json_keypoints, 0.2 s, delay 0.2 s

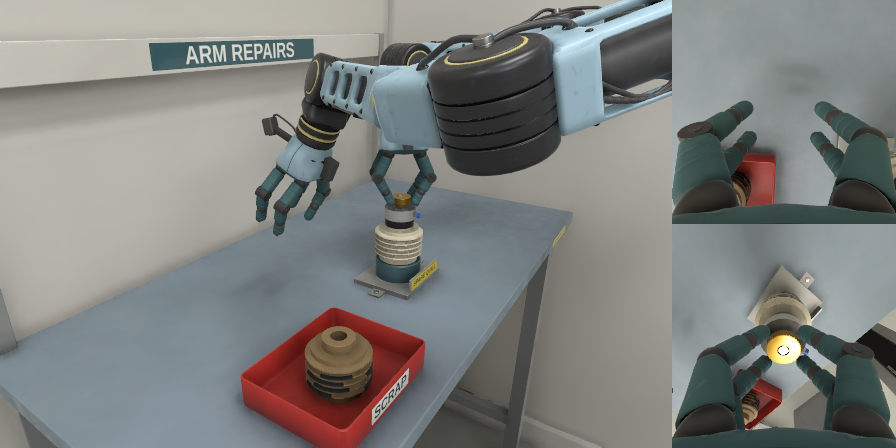R 505 88 165, 0 0 -100, -79 -61 0, 27, tips 19 -21 131, 19 21 130, -19 22 131, -19 -21 131. L 604 283 171, 41 4 -91, 3 -100 -3, 60, tips 19 38 131, 19 -39 131, -19 -39 131, -19 38 131. Base. Camera 129 825 438, 53 -76 -37, -82 -57 -1
{"right": {"points": [505.0, 87.5, 285.4, 523.2, 102.2, 165.4, 486.1, 73.8, 165.4], "thumb": [18.8, -21.4, 130.7], "index": [18.6, 21.5, 130.5], "middle": [-18.6, 21.7, 131.0], "ring": [-18.6, -21.4, 131.0]}, "left": {"points": [555.4, 278.7, 280.4, 605.4, 242.8, 169.8, 603.0, 323.2, 171.8], "thumb": [18.6, 38.1, 131.0], "index": [18.6, -38.5, 131.1], "middle": [-18.6, -38.6, 131.2], "ring": [-18.6, 38.0, 131.1]}, "base": [0.0, 0.0, 0.000]}

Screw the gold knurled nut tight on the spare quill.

{"right": {"points": [505.2, 87.8, 285.6, 519.9, 99.8, 165.6, 489.1, 76.3, 165.7], "thumb": [18.8, -17.4, 130.7], "index": [18.6, 17.5, 130.5], "middle": [-18.6, 16.7, 131.0], "ring": [-18.6, -16.4, 131.0]}, "left": {"points": [555.4, 279.0, 280.3, 605.4, 242.9, 169.8, 603.0, 323.4, 171.7], "thumb": [18.6, 37.9, 131.0], "index": [18.6, -38.9, 131.2], "middle": [-18.6, -38.3, 131.2], "ring": [-18.6, 37.9, 131.2]}, "base": [0.0, 0.1, 0.000]}
